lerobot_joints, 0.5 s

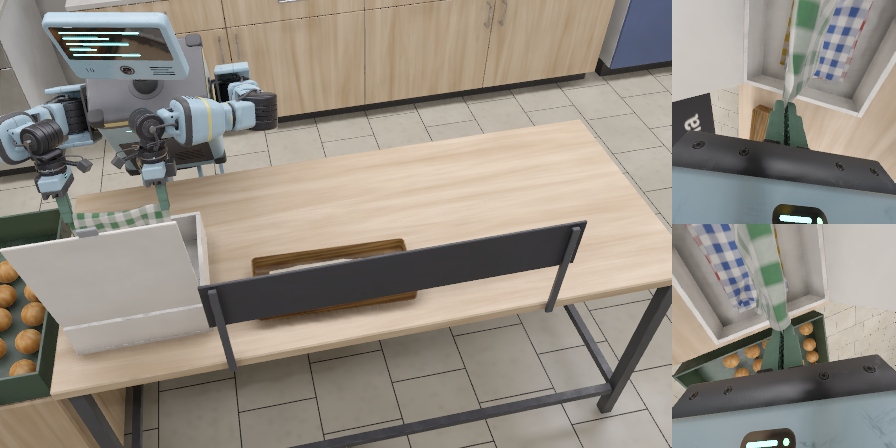R joints 149 38 -91 94 99 -95 -32, 557 -196 305, 31 1 -95, 95 -3 31, 3. L joints 144 15 -84 80 95 -98 -25, 562 39 305, 31 -1 -95, -95 3 -31, 3. Torso joints 363. Base. Camera 1768 297 1386, -69 10 -71, 17 98 -3
{"right_j1.pos": 149.2, "right_j2.pos": 37.9, "right_j3.pos": -90.6, "right_j4.pos": 93.6, "right_j5.pos": 99.4, "right_j6.pos": -95.3, "right_j7.pos": -32.1, "right_grip.pos": 3, "left_j1.pos": 144.3, "left_j2.pos": 14.8, "left_j3.pos": -83.9, "left_j4.pos": 80.4, "left_j5.pos": 95.0, "left_j6.pos": -98.2, "left_j7.pos": -25.1, "left_grip.pos": 3, "t1.pos": 363.1, "forward.pos": 0.0, "left.pos": 0.0, "turn_left.pos": 0.0}

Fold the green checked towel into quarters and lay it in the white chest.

{"right_j1.pos": 149.2, "right_j2.pos": 38.0, "right_j3.pos": -90.6, "right_j4.pos": 93.5, "right_j5.pos": 99.4, "right_j6.pos": -95.3, "right_j7.pos": -32.2, "right_grip.pos": 5, "left_j1.pos": 144.3, "left_j2.pos": 14.7, "left_j3.pos": -83.9, "left_j4.pos": 80.3, "left_j5.pos": 94.9, "left_j6.pos": -98.2, "left_j7.pos": -25.2, "left_grip.pos": 0, "t1.pos": 363.1, "forward.pos": 1.3, "left.pos": -3.4, "turn_left.pos": -0.1}
